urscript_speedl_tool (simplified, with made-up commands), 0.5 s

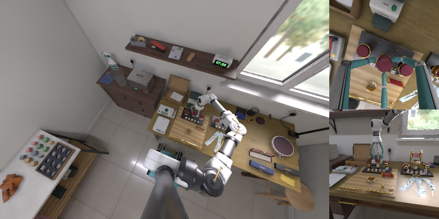R 337 1128 486, 0 100 0, 86 0 -50, 54, tips 0 -34 199, 29 17 199, -29 17 200. Base. Camera 1259, 0 91 42, 100 0 0

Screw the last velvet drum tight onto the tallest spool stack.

speedl(in_tool([0.002, 0.001, -0.001, 0.00, 0.01, -2.00]), a=5)
rq_move(175)
set_thumb([0.000, 0.000, 0.000])
set_index([0.000, 0.000, 0.000])
set_middle([0.000, 0.000, 0.000])
set_base([0.000, 0.000, 0.000])
